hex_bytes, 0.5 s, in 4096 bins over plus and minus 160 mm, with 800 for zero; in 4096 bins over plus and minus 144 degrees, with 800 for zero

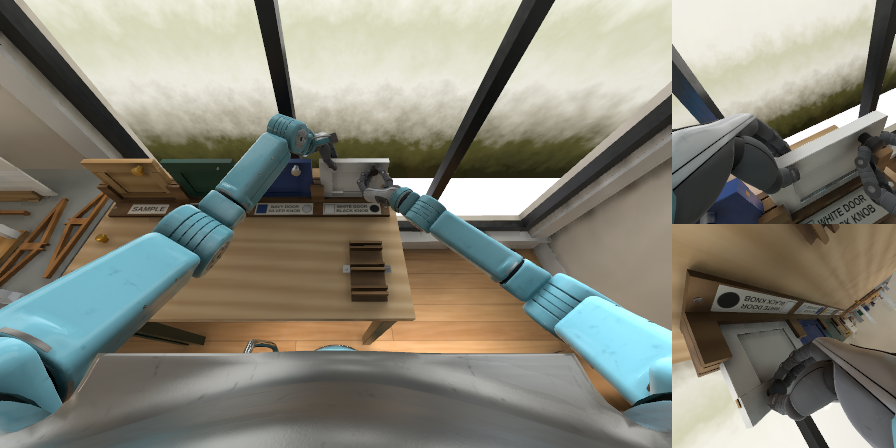R 116 468 497, 1 1 100, -91 42 0, 19, tips 15 30 124, 24 64 125, 6 65 124. L -7 460 532, 42 91 0, 0 0 -100, 13, tips 16 -33 124, 22 -60 125, 8 -61 125. Base. Head 0 56. Camera 631, 0 83 56, 100 0 0

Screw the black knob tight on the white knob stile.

80180A7FB8007FE62ABC380077F81B80683F80A800844812800800800800800800FF78008008008008008007FA8057F3800800800800800
